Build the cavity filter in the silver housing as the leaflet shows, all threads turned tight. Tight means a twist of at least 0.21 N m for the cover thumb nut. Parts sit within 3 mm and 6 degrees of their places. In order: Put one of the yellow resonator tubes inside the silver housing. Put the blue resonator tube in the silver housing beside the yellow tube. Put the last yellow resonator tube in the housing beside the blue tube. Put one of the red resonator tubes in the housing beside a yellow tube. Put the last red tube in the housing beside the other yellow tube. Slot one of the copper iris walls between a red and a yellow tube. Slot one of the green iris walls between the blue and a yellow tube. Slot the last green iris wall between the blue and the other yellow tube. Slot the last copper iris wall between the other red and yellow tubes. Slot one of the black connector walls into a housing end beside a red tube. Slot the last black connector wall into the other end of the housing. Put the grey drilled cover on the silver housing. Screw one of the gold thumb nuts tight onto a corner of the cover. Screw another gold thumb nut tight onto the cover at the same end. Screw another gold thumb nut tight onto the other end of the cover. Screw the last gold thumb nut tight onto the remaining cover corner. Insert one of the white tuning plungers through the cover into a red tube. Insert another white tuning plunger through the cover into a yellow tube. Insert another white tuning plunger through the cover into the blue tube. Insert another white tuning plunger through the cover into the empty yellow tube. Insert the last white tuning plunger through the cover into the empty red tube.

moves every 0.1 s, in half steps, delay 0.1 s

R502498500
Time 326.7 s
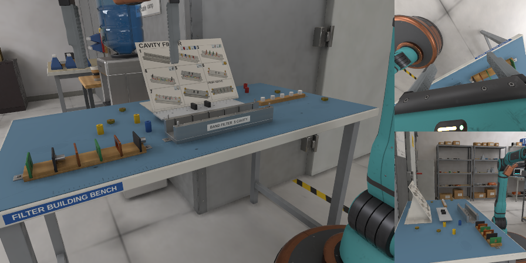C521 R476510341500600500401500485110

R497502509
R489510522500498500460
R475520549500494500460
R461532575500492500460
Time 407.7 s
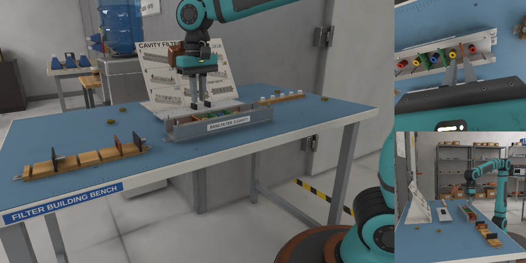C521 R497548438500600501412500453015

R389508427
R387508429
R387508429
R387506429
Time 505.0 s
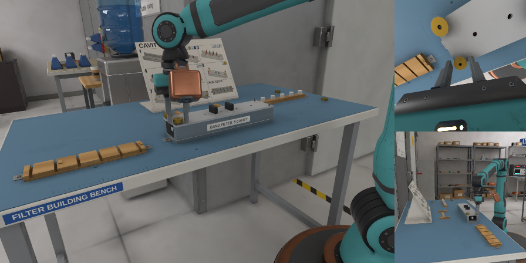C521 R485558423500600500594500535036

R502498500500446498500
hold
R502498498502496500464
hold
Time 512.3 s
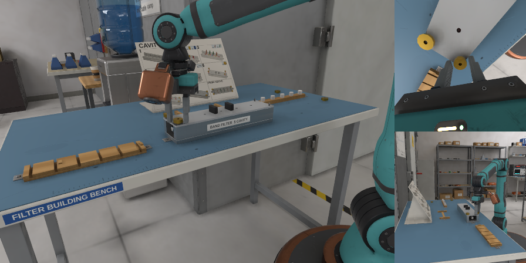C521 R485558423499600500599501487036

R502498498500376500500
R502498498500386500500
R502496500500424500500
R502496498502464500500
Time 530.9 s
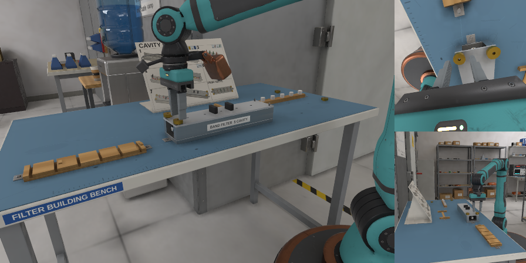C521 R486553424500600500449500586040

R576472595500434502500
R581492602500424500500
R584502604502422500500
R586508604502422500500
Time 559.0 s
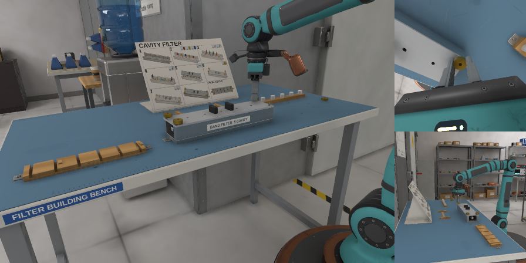C521 R550558479500600500538500593025

hold
hold
hold
hold
R502498498500500500511
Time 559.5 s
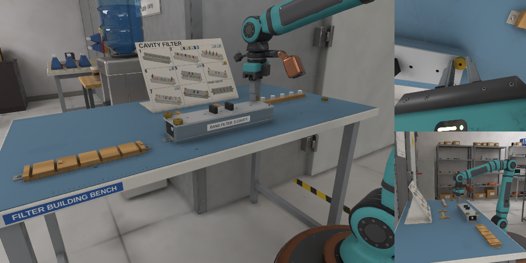C521 R550558479500600500560500580025

hold
hold
hold
R500498500500476500500
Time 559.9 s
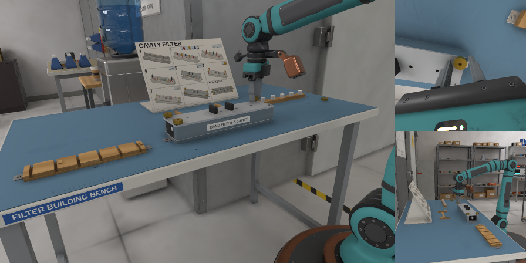C521 R550558479500600500560500580036

R500498500500436500500
R500498500500398500500
R502498498500380500500
R502498498500376500500
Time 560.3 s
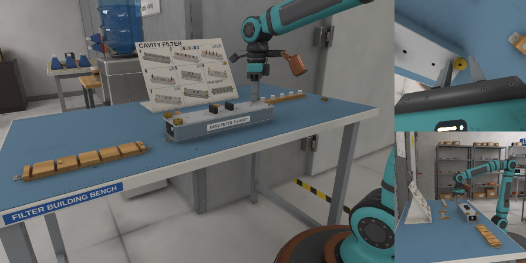C521 R550559479500600500522500598036

R502498498500376500500
R502498498500376500500
R502496498500376500500
R502496498500376500500
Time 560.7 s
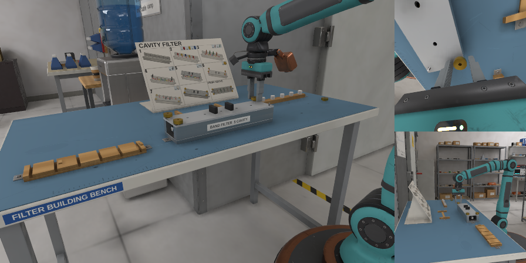C521 R550559479500600499447501585036

R500498498502376502500
R500498498502376502500
R502498498500376502500
R502498500500376500500
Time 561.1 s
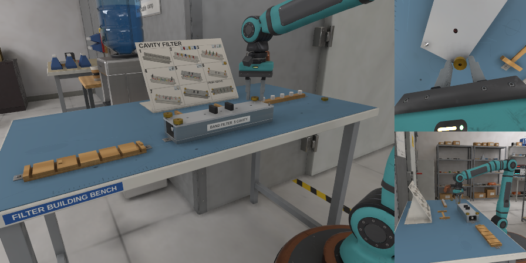C521 R550558479500600500402500522036

R502498500500376500500
R502498498500376500500
R502498498500376502500
R502498498500376502500
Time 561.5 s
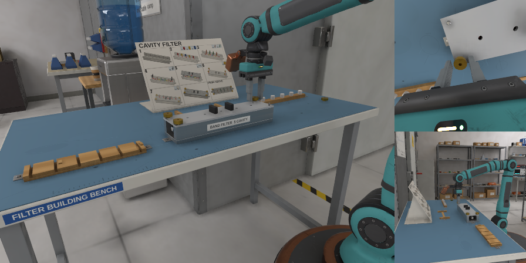C521 R550558479501600500415500447036

R502498500500376502500
R502498498500376500500
R500498498500376500500
R500498498500376500500
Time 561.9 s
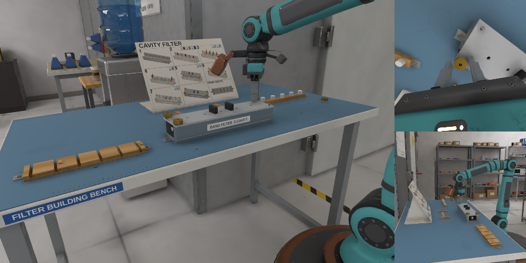C521 R550559479500600500478500402036

R502498500500376500500
R502498500498376500500
R502498500498376500500
R500498498500376500500
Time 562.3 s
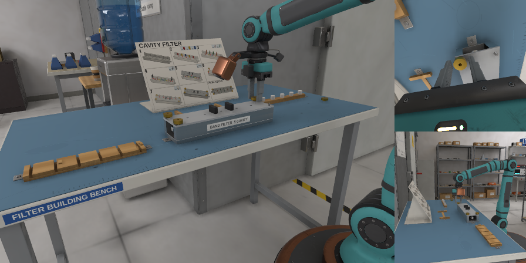C521 R550558479500600500553500415036

R500498498500376500500
R502496498500376500500
R502498500500376498500
R502498498500398500500
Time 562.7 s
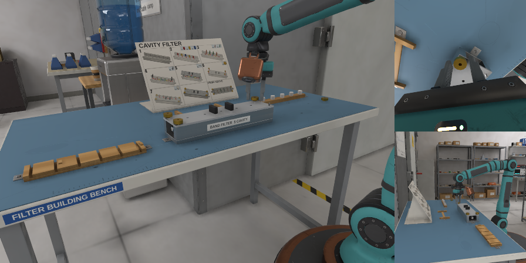C521 R550558479500600500598500478036

R500498498500440500500
hold
hold
R502498498500502498464
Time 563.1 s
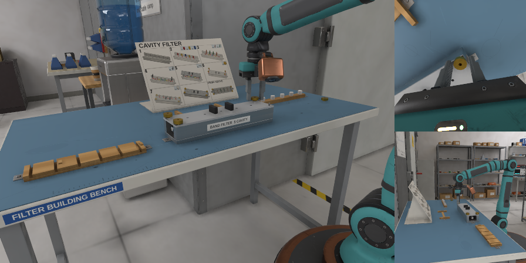C521 R550558479500600500599500514036

hold
R502498498500500500500
hold
R502498498500524500500
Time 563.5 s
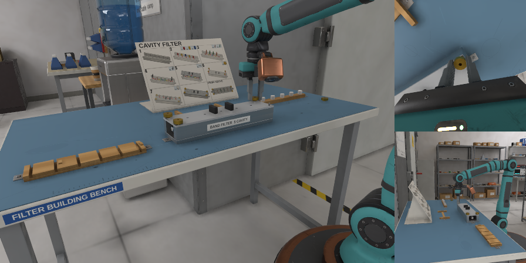C521 R550558479500600500599500514025

R502498498500566500500
R502498498500602500500
R502498498500620500500
R502498498500624500500
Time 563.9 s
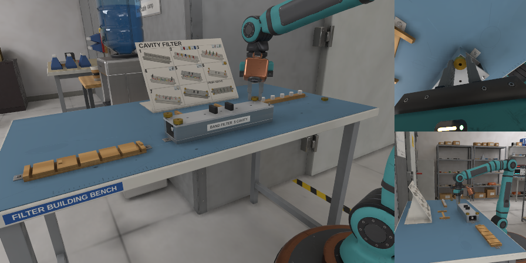C521 R550558479500600500596500471025

R502498498500624500500
R502498498500624500500
R502498498500624500500
R502498498500624500500
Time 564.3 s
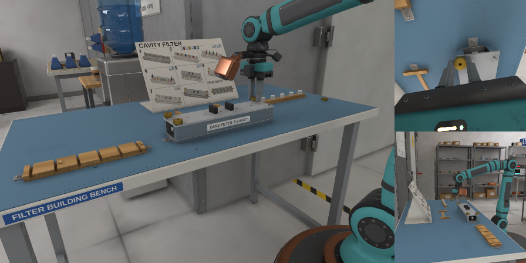C521 R550558479500600500547500412025

R502498498500624500500
R502498498500624500500
R502498498500624500500
R502498498500624500500
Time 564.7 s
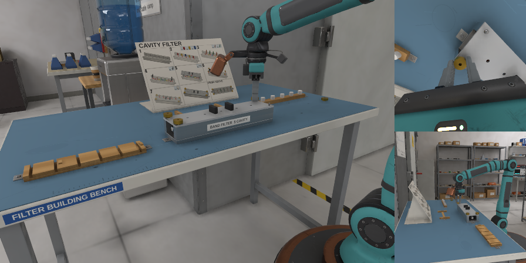C521 R550558479500600500471500404025

R502498498500624500500
R502498498500624500500
R502498498500624500500
R502498498500624500500
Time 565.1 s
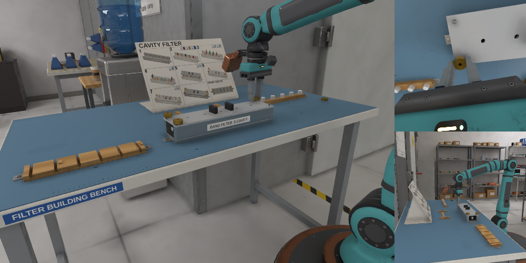C521 R550559479500600500412500452025

R502498498500624500500
R502498498500626500500
R502498498500626500500
R502498498500624500500
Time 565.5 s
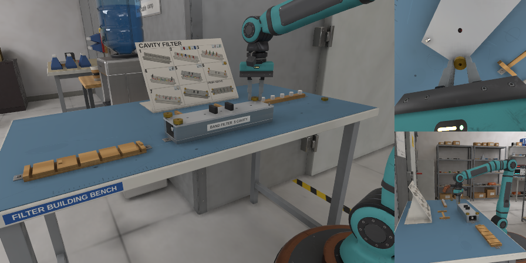C521 R550559479500600500404500529025

R502498498500624500500
R502498498500624500500
R502498498500624500500
R502498498500624500500
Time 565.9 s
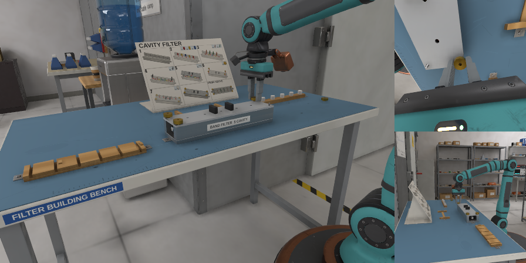C521 R550559479500600500453500588025

R502498498500624500500
R502498498500624500500
R502498498500624500500
R502498498500602500500
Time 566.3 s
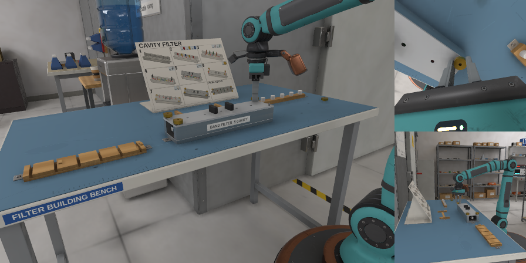C521 R550559479500600500529500596025

R502498498500560500500
hold
hold
hold
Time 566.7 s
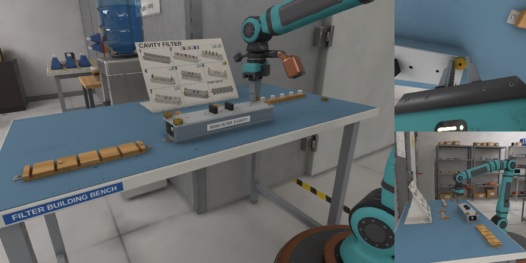C521 R550559479500600500561500579025

R502496498500500500511
hold
hold
hold
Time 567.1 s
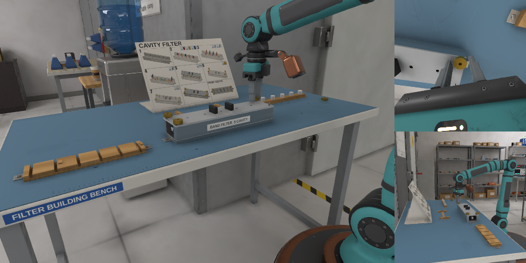C521 R550558478500600500561500579036

R500498500500492502500
R500498500500456502500
R502498498500416500500
R502498498500386500500
R502498498500378500500
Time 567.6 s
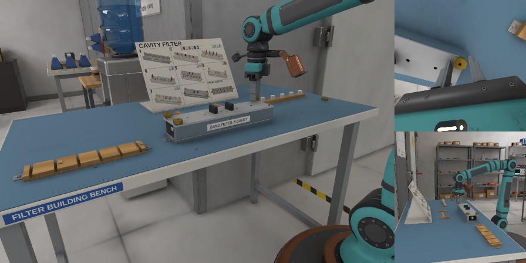C521 R550558479500600500541500591036

R500498498500376500500
R500498498502376500500
R500498498502374500500
R502498498500376500500
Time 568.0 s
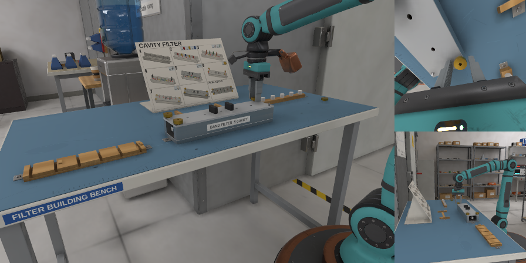C521 R550558479500600499465501594036

R502498500500376500500
R502498500500376502500
R502498500500376502500
R502498498500376502500
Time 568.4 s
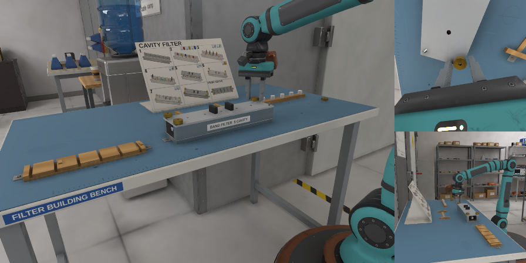C521 R550559479500600499409501541036

R502498498502376500500
R502498498502376502500
R502498498500376502500
R502498498500376500500
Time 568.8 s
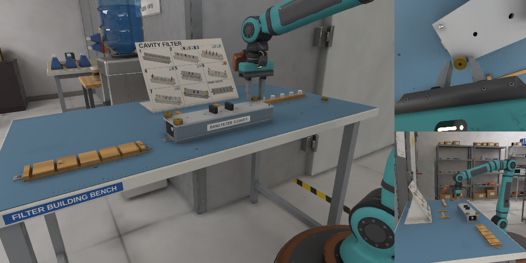C521 R550559479500600500406500465036

R502498498500376500500
R500498498500376500500
R502498500500376500500
R502498500500384500500
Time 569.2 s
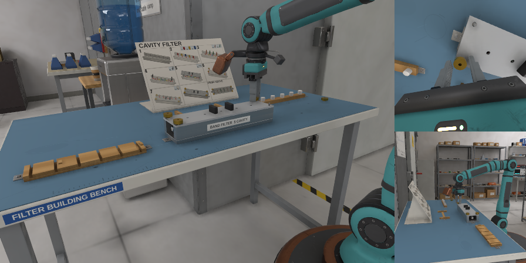C521 R550559478500600500459500409036

R502498500498420500500
R502498498498460500500
hold
R500498498500500500464
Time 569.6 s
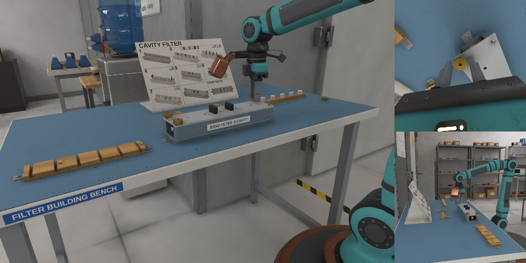C521 R550559479500600500513500401036

hold
hold
hold
R502498498500508500500
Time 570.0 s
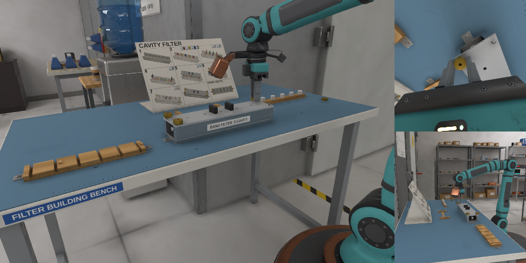C521 R550559479500600500513500401025

R502498498500546500500
R502498498500588500500
R502498498500618500500
R502496498500626500500
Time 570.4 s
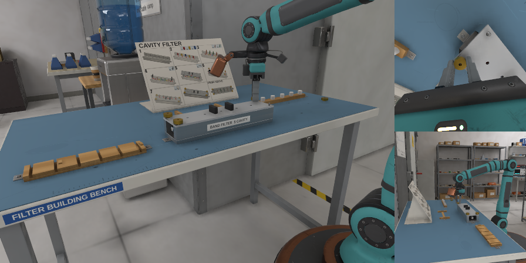C521 R550559479500600500479500402025

R502496498500628500500
R502496498500628500500
R502496498500628500500
R502496498500628500500
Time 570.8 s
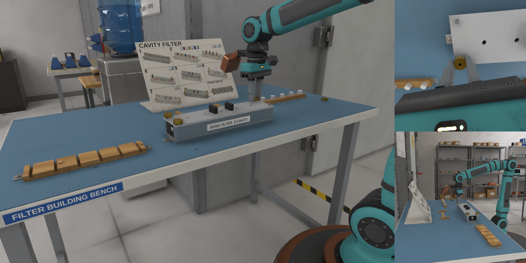C521 R550559479500600500415500448025

R502496500500628500500
R502496500500628500500
R502496500500628500500
R502496500500628500500
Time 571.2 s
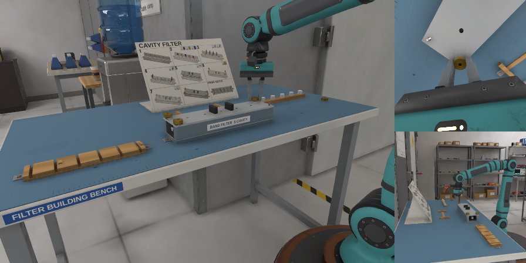C521 R550559479500600500403500526025

R502496500500630500500
R502496498500630500500
R502496498500628500500
R502496498500620500500
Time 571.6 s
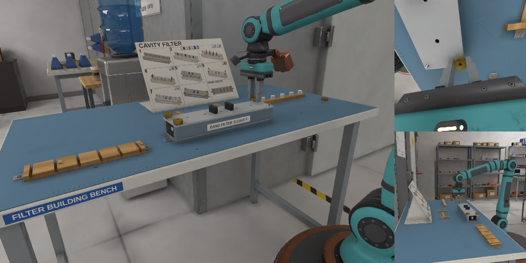C521 R550559479500600500453500588025

R502496498500584500500
hold
hold
hold
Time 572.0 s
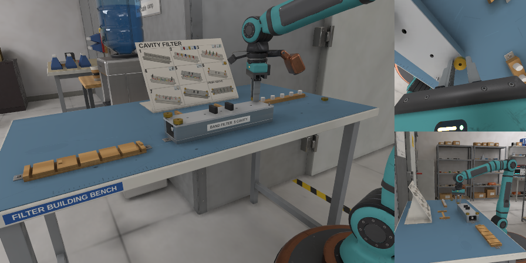C521 R550559479500600500497500600025

hold
hold
R502496498500532500500
R502496498500558500500
R502496498500554500500
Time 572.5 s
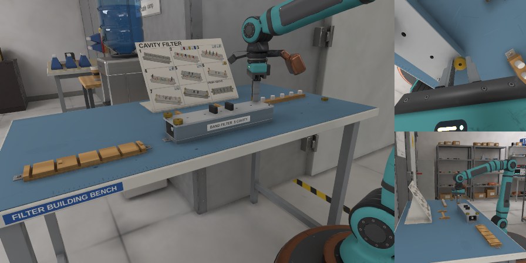C521 R550559479500600500508500600025

hold
hold
hold
hold
R502496498500502500515
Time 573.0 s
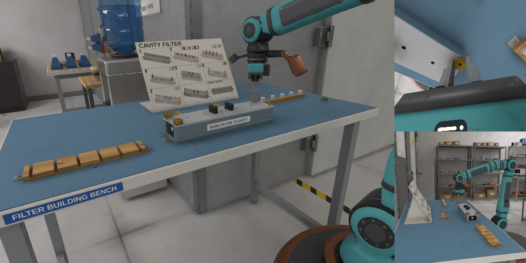C521 R550559479500600500524500597025

hold
hold
hold
R502490500
R502472500
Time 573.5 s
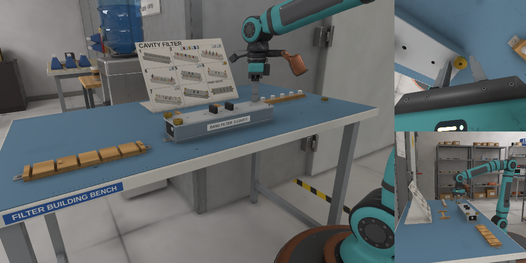C521 R550558479500600500525500597040

R506450501
R515426506
R529422514500486500500
R540432520500462500500
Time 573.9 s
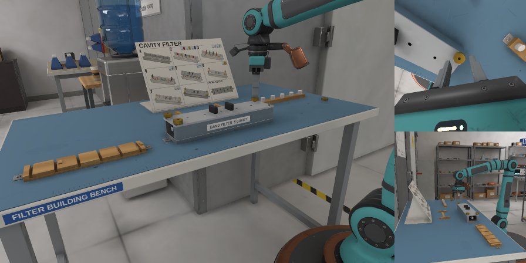C521 R551551479500600500525500597040

R549452525500432500500
R553468526500408500500
R555478528500394500500
R557488527500388498500
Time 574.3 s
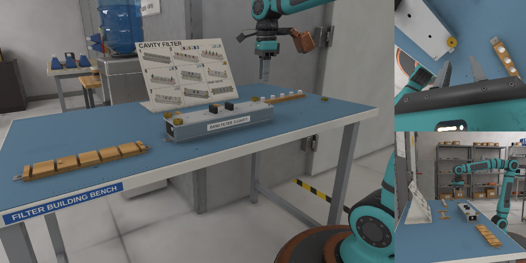C521 R559541483499600500490500599040

R557494527502388500500
R557500527502386500500
R555502528502386500500
R555504528502386500500
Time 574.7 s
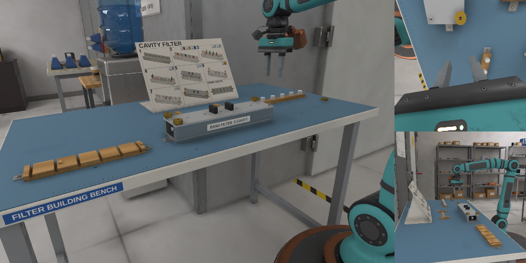C521 R569540489500600499427500569040

R555506528502388500500
R557508525502386500500
R555510526502386500500
R555512528500386500500
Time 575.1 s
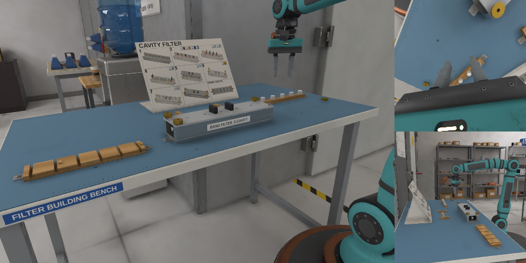C521 R579541494500600500400500504040

R555514528500386500500
R555514528500386500500
R555514526502386500500
R555514526502388500500
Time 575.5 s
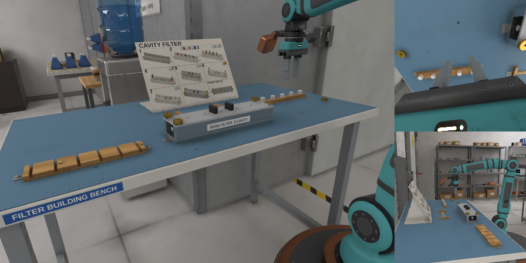C521 R589544499500600500422500437040

R553516526500388500500
R553518526500386500500
R553518528500386500500
R557518529500392500500
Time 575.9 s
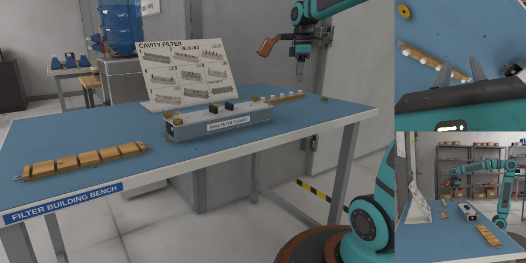C521 R598547504500600500482500402040

R564520532500406498500
R575524537500426498500
R590530544500458498500
R602534553
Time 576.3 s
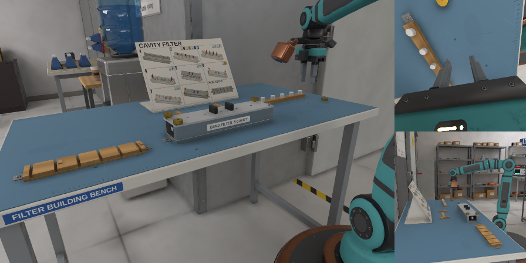C521 R610551510500600500542500409040

R604536554
R597538549
R579538540
R557536527
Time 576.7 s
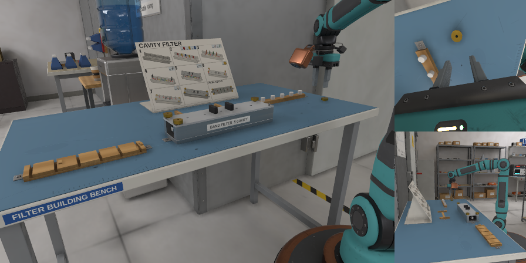C521 R628558520500600500549500413040

R531532515
R513526504
R502514500502500500500
hold
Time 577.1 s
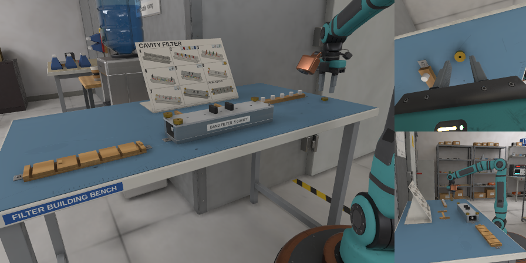C521 R635565524500600500548500413040

hold
hold
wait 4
R498508498
R498518498
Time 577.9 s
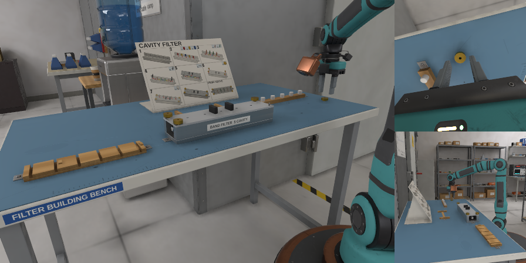C521 R635565524500600500548500413040

R498530498500498500500
R500532498
R500526498
R500516498
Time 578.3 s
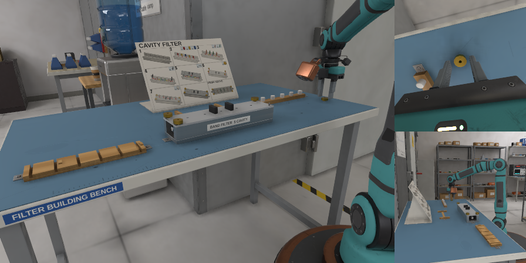C521 R635571524500600500549500413040

hold
hold
hold
R500498498500500500460
